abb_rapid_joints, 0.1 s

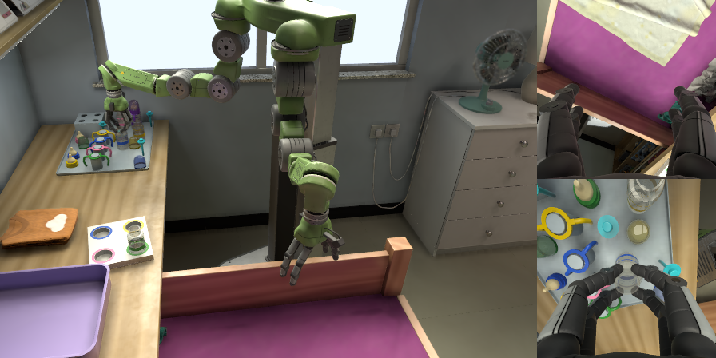R joints 46 11 63 26 137 123 -53, 437 -563 127, 0 0 -100, -82 57 0, 9, tips 19 -11 146, 18 14 146, -18 14 146, -18 -12 146. L joints 65 -18 85 48 115 154 -123, 253 568 194, 0 0 -100, 99 13 0, 126, tips 18 74 147, 18 -74 147, -18 -74 147, -18 74 147. Torso joints 716. Base. Camera 789 1202 977, -45 -71 -54, -86 52 3
T_ROB_R: MoveAbsJ [45.7,10.7,63.1,25.6,137.3,123.0,-53.4], vmax, fine, tool0;
T_ROB_R: g_MoveTo 9.4;
T_ROB_R: Set_thumb [19.0,-11.2,146.2];
T_ROB_R: Set_index [18.4,14.2,146.0];
T_ROB_R: Set_middle [-18.4,14.0,145.9];
T_ROB_R: Set_ring [-18.4,-12.3,145.8];
T_ROB_L: MoveAbsJ [65.2,-18.1,84.7,48.4,115.0,153.7,-122.7], vmax, fine, tool0;
T_ROB_L: g_MoveTo 126.1;
T_ROB_L: Set_thumb [18.4,74.0,146.6];
T_ROB_L: Set_index [18.4,-74.1,146.5];
T_ROB_L: Set_middle [-18.4,-74.1,146.5];
T_ROB_L: Set_ring [-18.4,74.1,146.5];
Set_torso [716.4];
Set_base [0.0,0.0,0.0];

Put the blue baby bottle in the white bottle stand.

T_ROB_R: MoveAbsJ [45.7,11.1,63.1,25.3,137.1,123.4,-53.6], vmax, fine, tool0;
T_ROB_R: g_MoveTo 0.0;
T_ROB_R: Set_thumb [18.6,0.1,141.2];
T_ROB_R: Set_index [18.4,0.3,140.1];
T_ROB_R: Set_middle [-18.4,-1.9,138.9];
T_ROB_R: Set_ring [-18.4,1.6,139.7];
